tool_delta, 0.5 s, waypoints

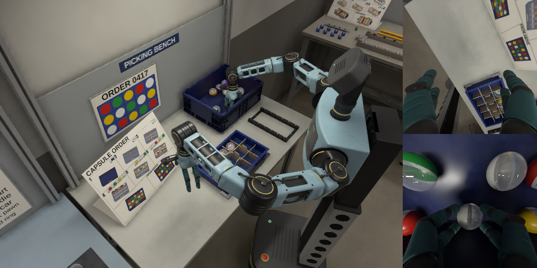R 184 1110 1269, 11 99 -9, 66 0 75, 34, tips 18 -25 131, 19 25 130, -19 25 130, -19 -25 131. L -56 910 662, 0 100 0, -40 0 92, 112, tips 18 66 131, 19 -66 131, -19 -66 131, -19 66 131. Base. Camera 1160, 0 72 69, 100 0 0

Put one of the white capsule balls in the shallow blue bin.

R499500496500500500481t500509497i500487496m500487496r500513496 L500500500500500500500t500500500i500500500m500500500r500500500 B500500500
